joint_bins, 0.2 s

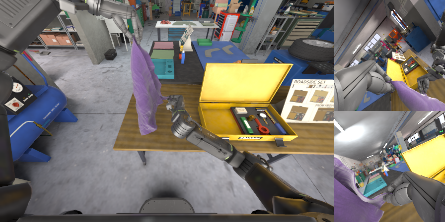R joints 35 23 -56 119 -24 -73 130, 559 -12 1049, 70 62 -35, 70 -70 16, 0, tips 13 34 105, 19 41 105, 2 40 106, -11 39 102, -23 40 91. L joints 110 40 -78 75 133 -72 -40, 546 97 1307, 10 -32 -94, -13 93 -33, 0, tips 9 -33 106, 15 -42 105, 2 -40 106, -10 -38 102, -23 -40 92. Torso joints 752. Base. Head 0 48. Camera 133 1 1421, 67 0 -74, 0 -100 0

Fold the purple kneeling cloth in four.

142 142 133 147 167 114 101 0 128 128 128 128 128 128 128 128 128 128 128 128 128 128 128 120 145 132 150 129 142 125 0 128 128 128 128 128 128 128 128 128 128 128 128 128 128 128 128 128 128 128 128 128
